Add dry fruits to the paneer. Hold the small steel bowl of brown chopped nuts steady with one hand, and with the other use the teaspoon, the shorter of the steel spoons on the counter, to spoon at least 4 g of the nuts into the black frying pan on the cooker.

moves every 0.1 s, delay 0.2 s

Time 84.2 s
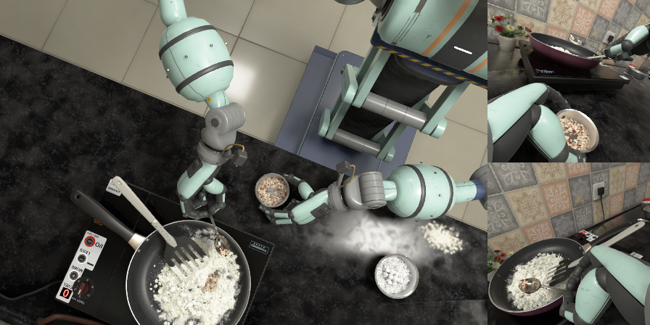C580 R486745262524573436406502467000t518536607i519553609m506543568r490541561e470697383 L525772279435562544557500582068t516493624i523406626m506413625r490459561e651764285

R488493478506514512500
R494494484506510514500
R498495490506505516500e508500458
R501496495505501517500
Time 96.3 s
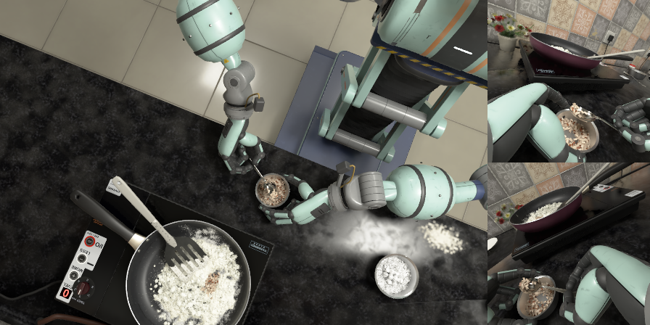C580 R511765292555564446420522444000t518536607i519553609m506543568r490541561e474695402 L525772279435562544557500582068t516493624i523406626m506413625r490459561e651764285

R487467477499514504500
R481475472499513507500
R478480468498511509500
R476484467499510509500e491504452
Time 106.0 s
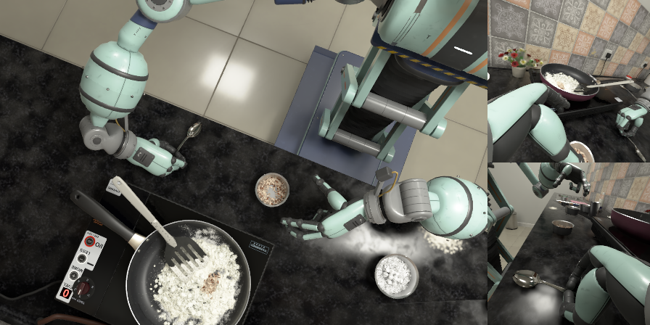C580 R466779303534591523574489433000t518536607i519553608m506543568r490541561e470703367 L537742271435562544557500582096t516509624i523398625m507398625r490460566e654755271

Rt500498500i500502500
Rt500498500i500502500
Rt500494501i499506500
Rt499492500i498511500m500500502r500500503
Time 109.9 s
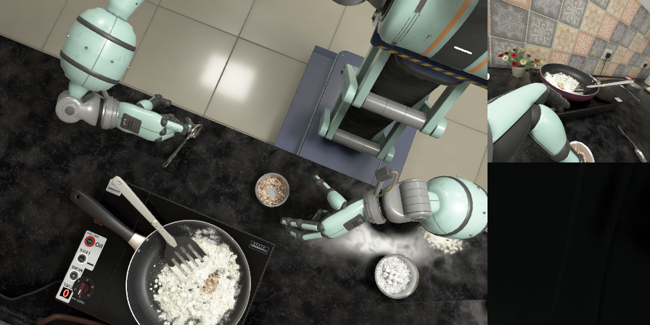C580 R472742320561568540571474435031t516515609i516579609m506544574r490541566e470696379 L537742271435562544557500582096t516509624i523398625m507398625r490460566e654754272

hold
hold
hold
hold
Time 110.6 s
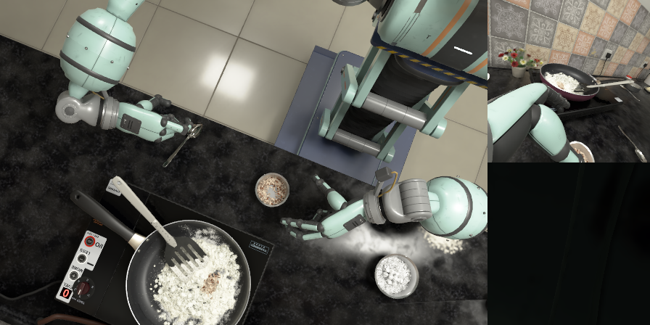C580 R472742319561568540571474435031t516515609i516579609m506544574r490541566e470696379 L537742271435562544557500582096t516509624i523398625m507398625r490460566e654754272

done
